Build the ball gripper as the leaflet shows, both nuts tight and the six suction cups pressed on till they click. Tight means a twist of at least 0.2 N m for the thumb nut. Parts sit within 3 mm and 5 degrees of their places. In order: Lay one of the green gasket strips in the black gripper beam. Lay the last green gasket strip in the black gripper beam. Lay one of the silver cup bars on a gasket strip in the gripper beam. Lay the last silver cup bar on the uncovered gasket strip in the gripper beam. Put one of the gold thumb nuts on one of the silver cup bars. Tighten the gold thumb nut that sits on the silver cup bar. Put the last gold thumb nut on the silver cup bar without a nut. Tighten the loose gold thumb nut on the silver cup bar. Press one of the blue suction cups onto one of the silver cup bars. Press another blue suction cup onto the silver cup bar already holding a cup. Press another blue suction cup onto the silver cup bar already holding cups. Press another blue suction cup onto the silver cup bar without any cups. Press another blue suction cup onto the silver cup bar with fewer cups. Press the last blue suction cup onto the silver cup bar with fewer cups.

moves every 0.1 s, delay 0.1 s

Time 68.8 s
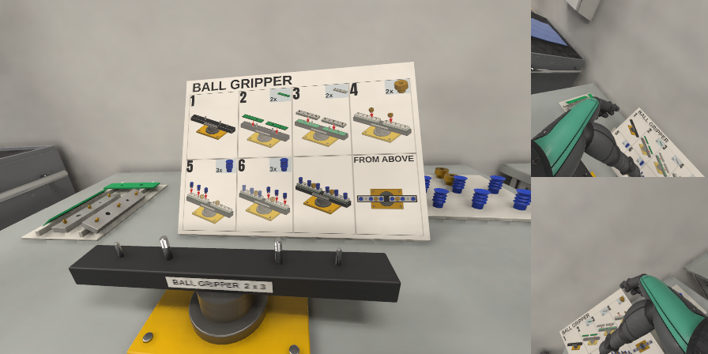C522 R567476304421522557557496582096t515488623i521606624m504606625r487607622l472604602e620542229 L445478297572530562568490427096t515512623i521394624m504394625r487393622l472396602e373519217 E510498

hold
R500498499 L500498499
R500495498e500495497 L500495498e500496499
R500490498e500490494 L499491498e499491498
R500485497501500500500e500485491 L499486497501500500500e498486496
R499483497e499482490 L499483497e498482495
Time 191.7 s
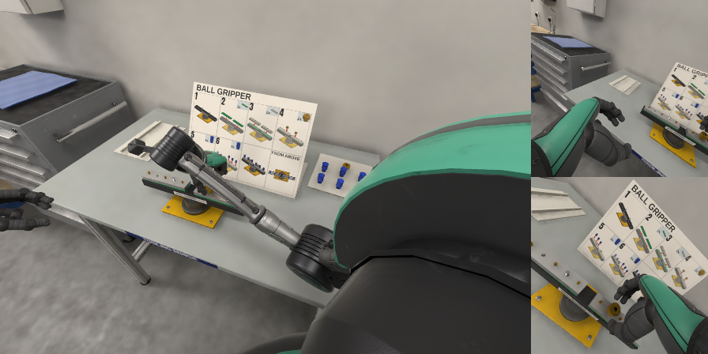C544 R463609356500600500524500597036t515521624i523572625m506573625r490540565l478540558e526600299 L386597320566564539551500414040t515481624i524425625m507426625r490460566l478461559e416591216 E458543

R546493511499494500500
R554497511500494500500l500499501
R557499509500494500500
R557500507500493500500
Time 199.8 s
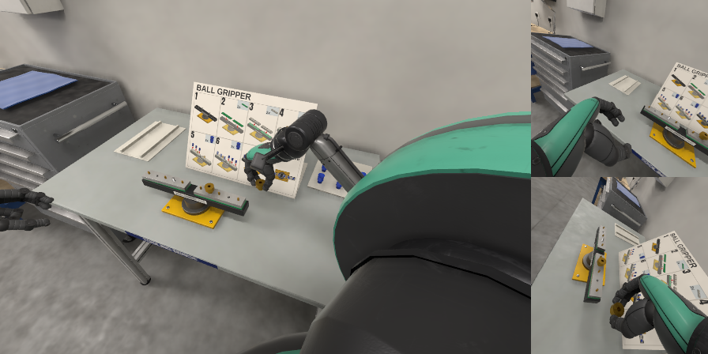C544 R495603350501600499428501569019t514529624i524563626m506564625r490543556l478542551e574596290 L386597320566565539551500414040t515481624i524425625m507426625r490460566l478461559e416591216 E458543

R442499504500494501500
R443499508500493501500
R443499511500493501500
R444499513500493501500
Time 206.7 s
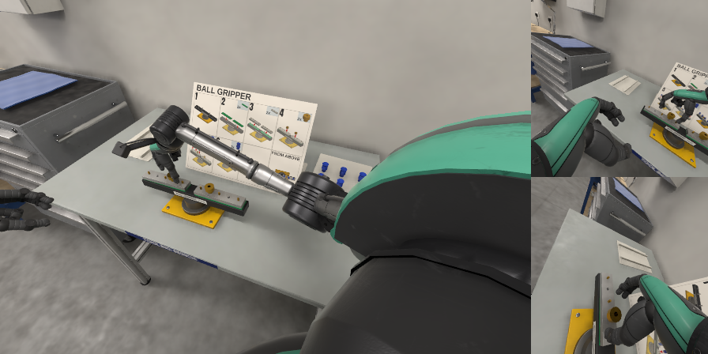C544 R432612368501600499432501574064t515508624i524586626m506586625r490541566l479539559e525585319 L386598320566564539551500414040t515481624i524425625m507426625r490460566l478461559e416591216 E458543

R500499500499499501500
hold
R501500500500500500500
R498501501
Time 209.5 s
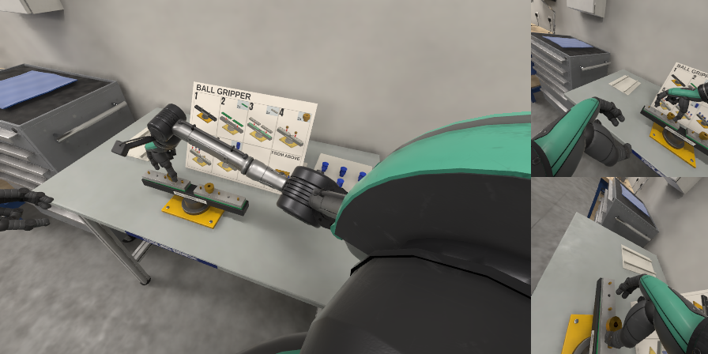C544 R428612370501600499429501571069t512503624i524586626m506586625r490541566l479539559e521582320 L386597320566565539551500414040t515481624i524425625m507426625r490460566l478461559e416591216 E458543

R490499507t504508501
R494500510t501510500
R498500512t499510500
R502500513t496510500
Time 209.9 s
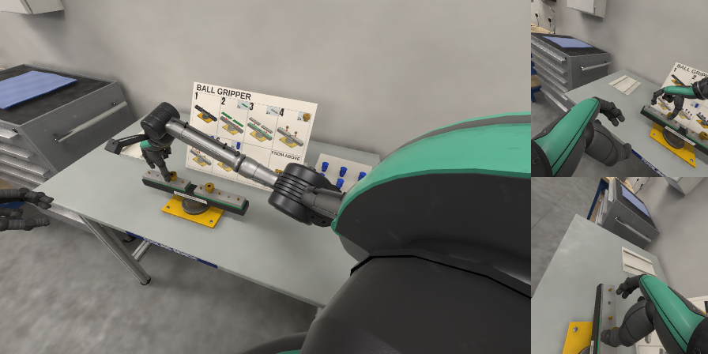C544 R425612372501600499429501571068t520503625i524586626m506586625r490541566l479539559e517580320 L386597320566564539551500414040t515481624i524425625m507426625r490460566l478461559e416591216 E458543

R506499513t493508500
R511500511
R514500508t489502500
R515501503t487496499
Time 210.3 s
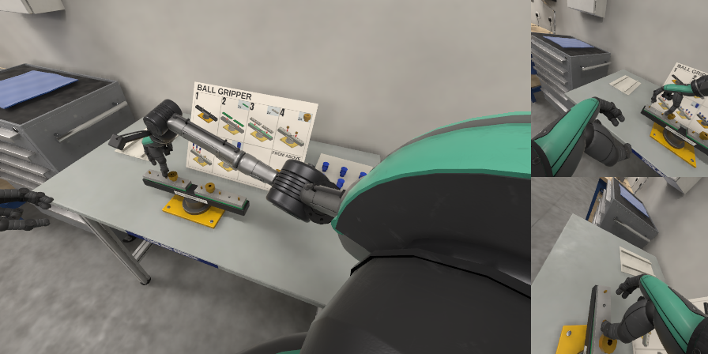C544 R425612375500600499430501571055t524516624i524586626m506586625r490541566l479539559e517579321 L386597320566564539551500414040t515481624i524425625m507426625r490460566l478461559e416591216 E458543

R514501498t488490499
R512501493t490486500
R508501489t495485500
R503500488t500486500
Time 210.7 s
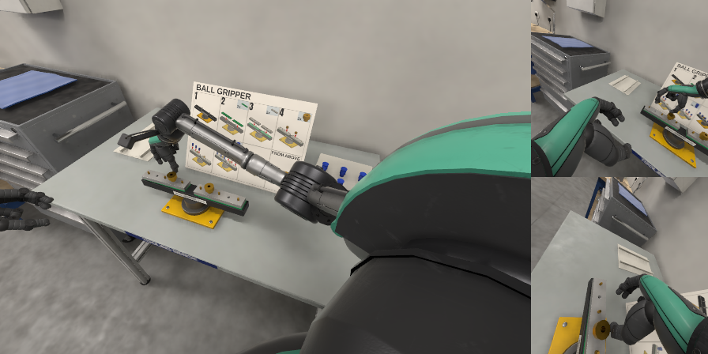C544 R429612375500600499429501571053t510518623i524586626m506586625r490541566l479539559e521581321 L386597319566564539551500414040t515481624i524425625m507426625r490460566l478461559e416591216 E458543

R499500490t505495500
R495500492t507501501
R492500493t506503501
R490500496t505504501
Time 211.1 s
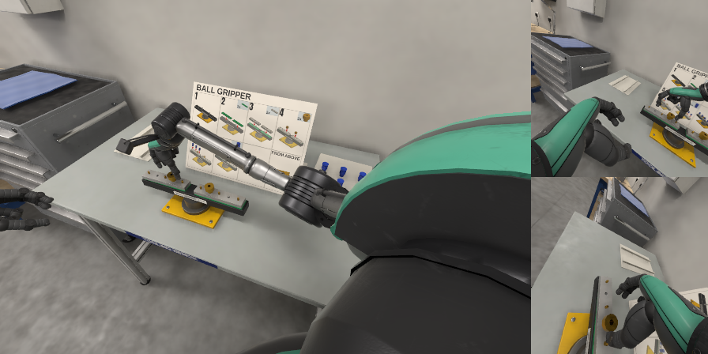C544 R430612371500600499429501571067t511504624i524586626m506586625r490541566l479539559e522583320 L386597320566564539551500414040t515481624i524425625m507426625r490460566l478461559e416591216 E458543

R488499499
R488499503t505507501
R490499507t504509501
R494500511t502510500
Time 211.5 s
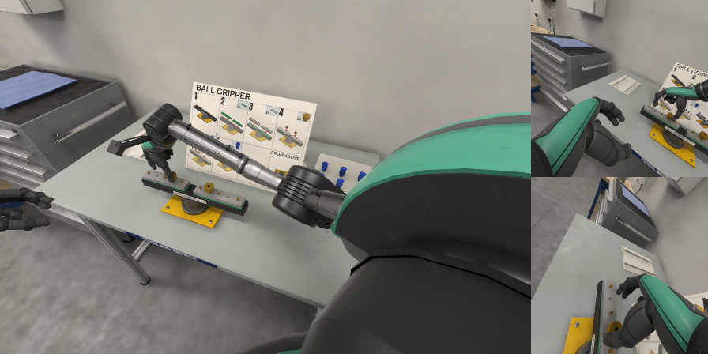C544 R426612370501600499429501570070t515501624i524586626m506586625r490541566l479539559e518581320 L386597320566565539551500414040t515481624i524425625m507426625r490460566l478461559e416591216 E458543

R498500513t500511500
R502500513t497510500
R507499512t494508500
R510500510t491504500
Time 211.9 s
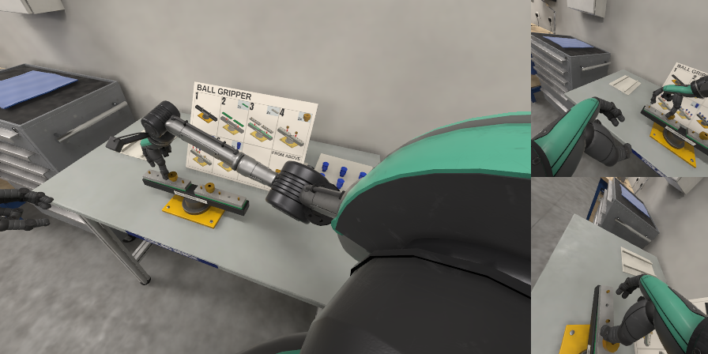C544 R424612374500600499429501571061t523510624i524586626m506586625r490541566l479539559e516580320 L386597320566564539551500414040t515481624i524425625m507426625r490460566l478461559e416591216 E458543

R513500507t489499500
R514500502t489494500
R514501498t490490500
R512501493t493486500
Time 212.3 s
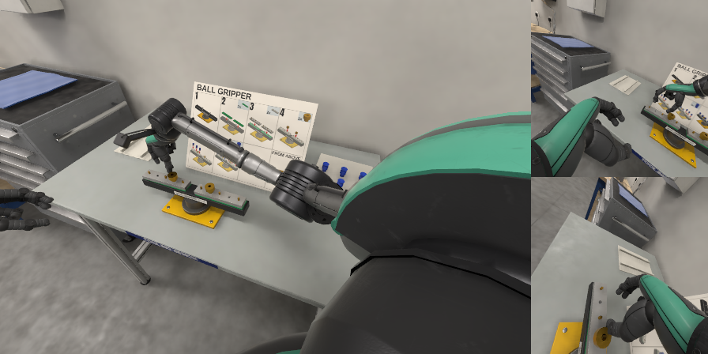C544 R428612376500600499429501571050t516521624i524586626m506586625r490541566l479539559e519580321 L386597320566564539551500414040t515481624i524425625m507426625r490460566l478461559e416591216 E458543

R507500489t497484500
R503500488t501486500
R498500490t504492500
R495500492t505498500
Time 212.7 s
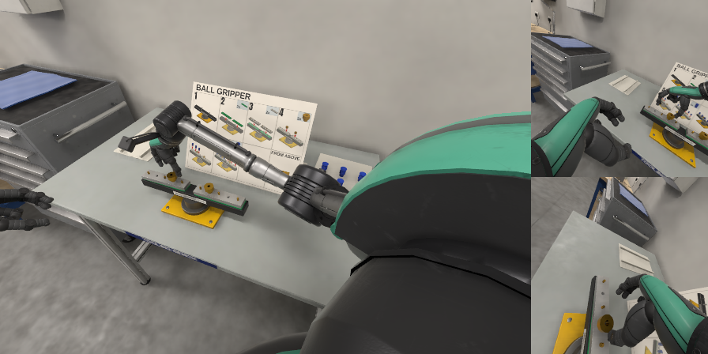C544 R430612373500600499429501571066t508505624i524586626m506586625r490541566l479539559e522582320 L386597320566564539551500414040t515481624i524425625m507426625r490460566l478461559e416591216 E458543

R492500493t505503500
R491500496t503505500
R489499499t503506501
R489499503t502507501
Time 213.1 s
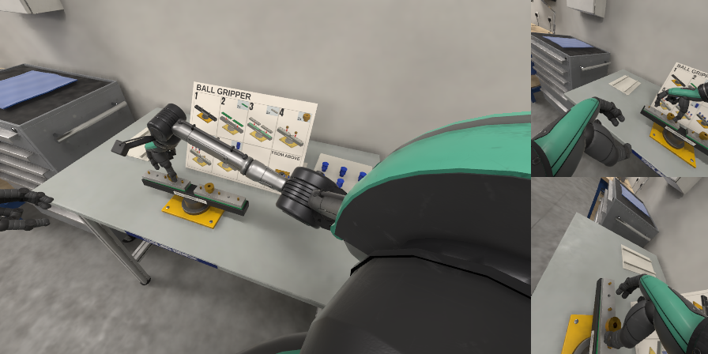C544 R428612370501600499429501571069t514503624i524586626m506586625r490541566l479539559e521583319 L386597320566564539551500414040t515481624i524425625m507426625r490460566l478461559e416591216 E458543

R491499507
R494500511t501510500
R498500513t499511500
R502500514t496511500
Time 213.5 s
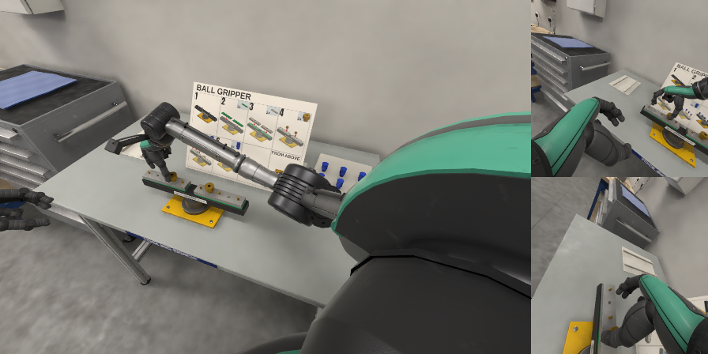C544 R424612372501600499429501571069t519502624i524586626m506586625r490541566l479539559e517581320 L386597320566564539551500414040t515481624i524425625m507426625r490460566l478461559e416591217 E458543

R507500513t493509500
R511500511
R514500508t488502500
R515501503t488496500
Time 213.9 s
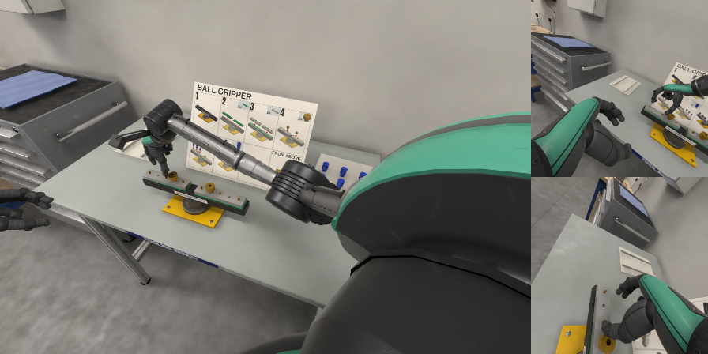C544 R426612376500600499430501571054t522517624i524586626m506586625r490541566l479539559e517579321 L386597320566564539551500414040t515481624i524425625m507426625r490460566l478461559e416591216 E458543

R514501497t490492500
R511501493t493488500
R506500489t498488500e510503500
R502499489t502490500
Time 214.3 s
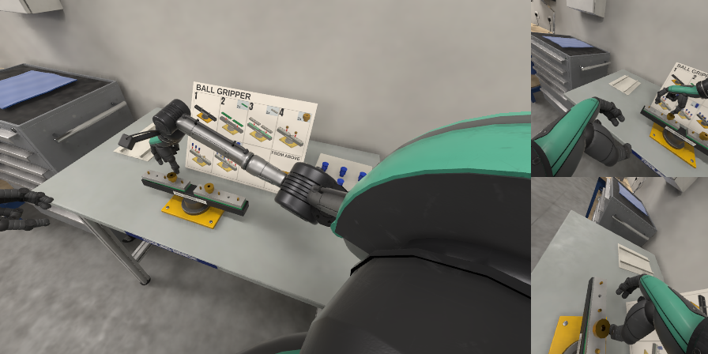C544 R430612375500600499429501571058t508514624i524586626m506586625r490541566l479539559e521581320 L386597320566565539551500414040t515481624i524425625m507426625r490460566l478461559e416591216 E458543

R499500489t504493500
R500500489t505496500
R505497489t505500500
R508497491t504503500
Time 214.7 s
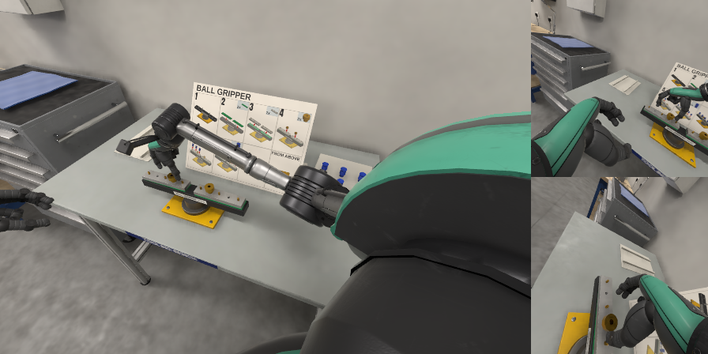C544 R430612371500600499429501571068t511504624i524586626m506586625r490541566l479539559e523583320 L386598320566564539551500414040t515481624i524425625m507426625r490460566l478461559e416591216 E458543

R506498495
Rt501503500
hold
hold
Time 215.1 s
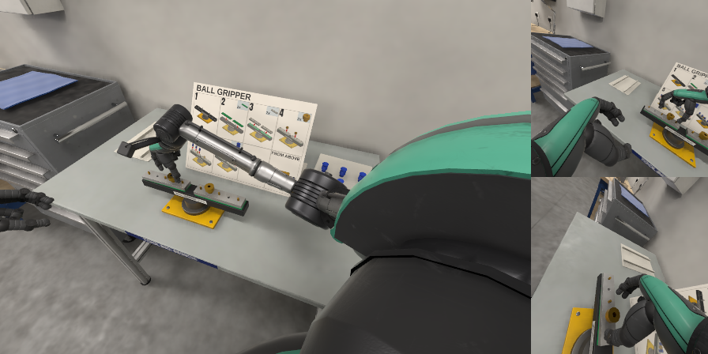C544 R432612368500600499429501571065t515506624i524586626m506586625r490541566l479539559e525584320 L386598320566564539551500414040t515481624i524425625m507426625r490460566l478461559e416591216 E458543

R496501504
R492502507
R489502505
R488500501
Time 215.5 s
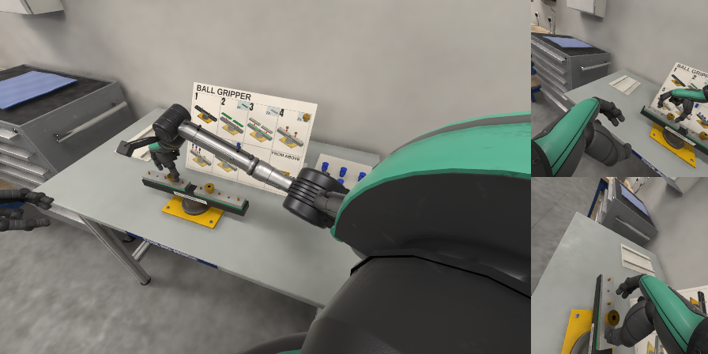C544 R431612370501600499429501571064t515507624i524586626m506586625r490541566l479539559e524583320 L386598320566564539551500414040t515481624i524425625m507426625r490460566l478461559e416591216 E458543

R487500500
R488499502
R490500505t501506501
R492500509t500508501
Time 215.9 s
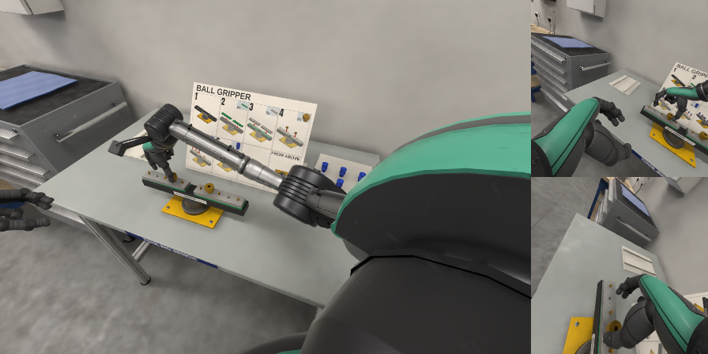C544 R426612370501600499429501571070t515502624i524586626m506586625r490541566l479539559e519582320 L386597320566565539551500414040t515481624i524425625m507426625r490460566l478461559e416591216 E458543

R496500512t499510501
R500500513t497512501
R505500513t494511500
R509500512t491509500
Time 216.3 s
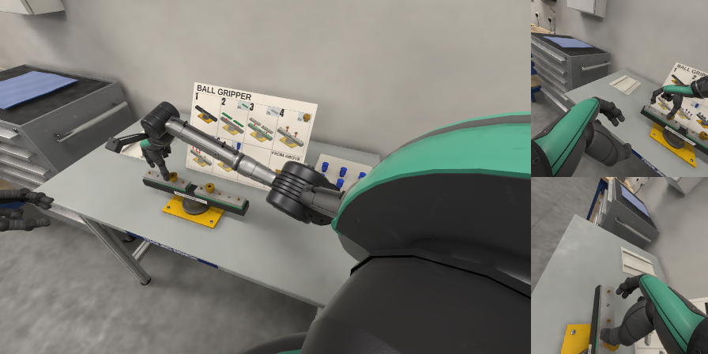C544 R424612373500600499429501571066t522505625i524586626m506586625r490541566l479539559e516579321 L386598320566564539551500414040t515481624i524425625m507426625r490460566l478461559e416591217 E458543

R513500510t488506499
R515501506t486500499
R514501500t488494499
R512501495t492490500
